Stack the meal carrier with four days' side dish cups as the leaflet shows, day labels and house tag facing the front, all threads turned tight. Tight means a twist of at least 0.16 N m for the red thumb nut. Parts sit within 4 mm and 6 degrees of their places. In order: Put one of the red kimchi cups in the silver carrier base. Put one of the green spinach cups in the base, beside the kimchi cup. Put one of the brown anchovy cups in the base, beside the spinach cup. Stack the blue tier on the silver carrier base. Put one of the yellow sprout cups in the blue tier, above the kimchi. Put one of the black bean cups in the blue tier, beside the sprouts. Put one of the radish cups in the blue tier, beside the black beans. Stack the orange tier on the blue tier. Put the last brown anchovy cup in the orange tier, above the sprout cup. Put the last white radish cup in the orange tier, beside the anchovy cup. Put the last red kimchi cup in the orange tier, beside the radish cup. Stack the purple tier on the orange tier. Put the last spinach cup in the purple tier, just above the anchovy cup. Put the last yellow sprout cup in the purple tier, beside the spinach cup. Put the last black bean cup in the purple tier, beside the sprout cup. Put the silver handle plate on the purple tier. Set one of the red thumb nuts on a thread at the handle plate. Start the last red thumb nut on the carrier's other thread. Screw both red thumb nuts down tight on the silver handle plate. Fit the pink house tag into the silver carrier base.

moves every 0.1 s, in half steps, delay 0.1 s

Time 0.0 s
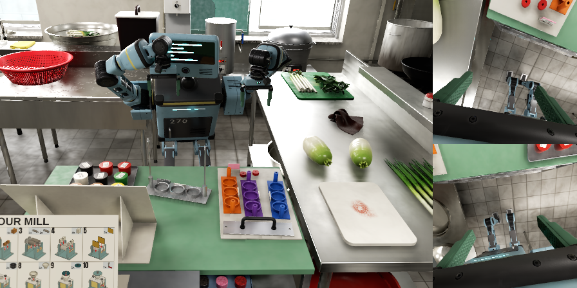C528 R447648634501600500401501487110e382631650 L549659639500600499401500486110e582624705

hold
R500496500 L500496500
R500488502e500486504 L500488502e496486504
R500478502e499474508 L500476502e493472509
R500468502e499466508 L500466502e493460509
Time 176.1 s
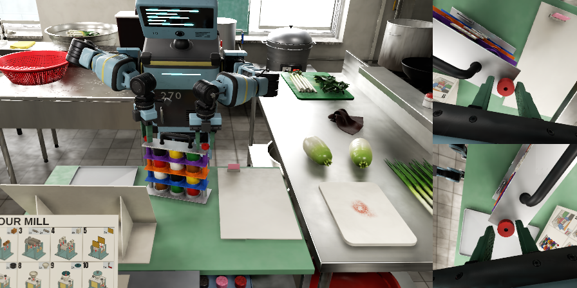C528 R439664561501600500561500421038e375596601 L493665548500600499598500520038e553620598

R502500500500382500500 L500500500500382500500e500490502
R500500500500380500500 L500498500500382500500
R500500500498382498500e494514496 L500498502502382500500
R500502500500382498500 L500502500502382502500e500492500
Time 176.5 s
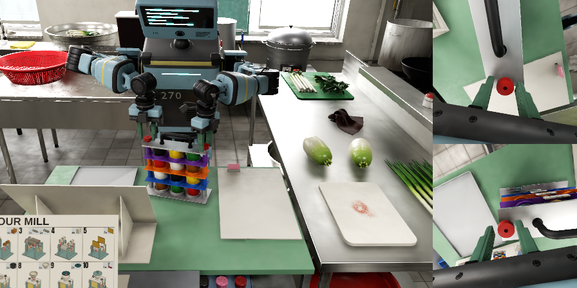C528 R439664561501600501600499497038e373602600 L493665548500600499546501589038e553618598

R500500500500382500500 L500500500500382500500
R502498500500382500500 L500496500500382500500
R502500500500382500500 L500500500502382500500e498492502
R500500500500382500500 L500500500502382500500
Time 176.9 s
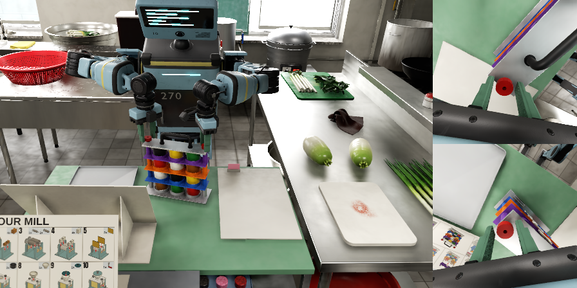C528 R439664561501600501573499568038e372606598 L493665548500600499471501596038e553617598

R500500500500382498500 L500498500500382500500
R500502502500382498500e496516496 L500502500500382500500e500490502
R500500500500382498500 L500500500500382500500
R500498500498382500500 L500498500500382500500
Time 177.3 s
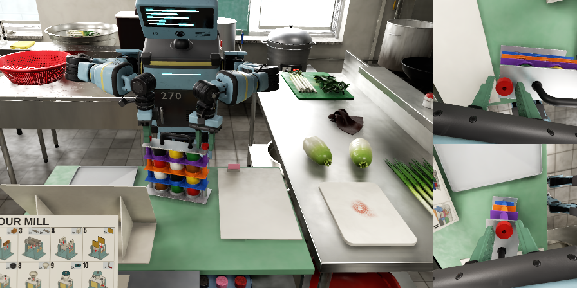C528 R439664561501600501483500599038e372610597 L493665548500600499404500528038e552615599

R500500500498382500500 L500500500500380502500e500488502
R500500500500382500500 L500500500500382502500
R500500500500382500500e500508498 L500498500502382500500
R500500500500380500500 L500500500502382500500
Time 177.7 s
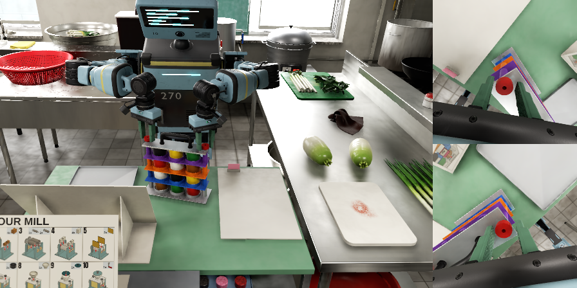C528 R439664561501600500413501549038e371613597 L493665548500600499418499443038e552613599

R500500500500380500500 L500500500500382500500e498484504
R500502500500382500500 L502500500500382500500
R502500500500386500500 L500498500500386500500
R500500500500406500500 L500500500500406500500e496488502
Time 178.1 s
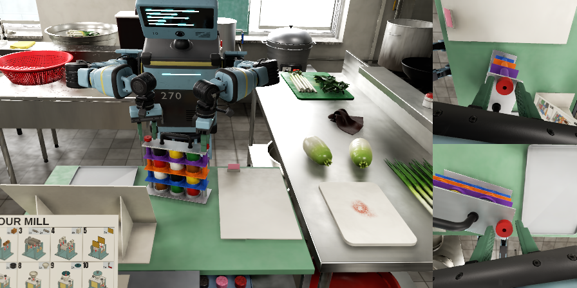C528 R439664561501600500407501464038e371616596 L493665548500600499492499400038e552610600

R500500500500436500485 L500500500500436500484
R500500500500488500500 L500498500500488502500
R500500500500538500500e500490502 L500502500500538500500
R500500500500580500500 L500502500500580500500
